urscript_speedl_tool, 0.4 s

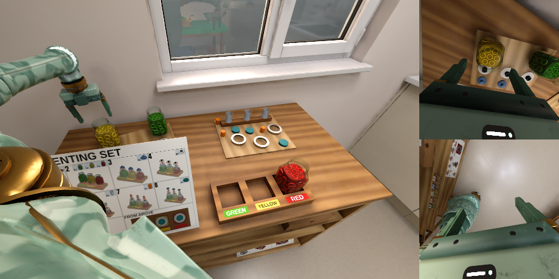R 535 406 -102, 0 100 0, 81 0 -59, 110. L -456 400 530, 1 100 0, 92 -1 40, 94. Base. Head 36 45. Camera 576, 0 71 71, 100 0 0

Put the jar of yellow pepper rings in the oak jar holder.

speedl(in_tool([0.000, 0.000, 0.000, 0.00, 0.00, 0.00]), a=5) # right
rq_move(0) # right
speedl(in_tool([0.007, 0.003, 0.118, -0.01, 0.02, 0.00]), a=5) # left
rq_move(38) # left
set_base([0.000, 0.000, 0.000])
set_head([0.00, 0.00])
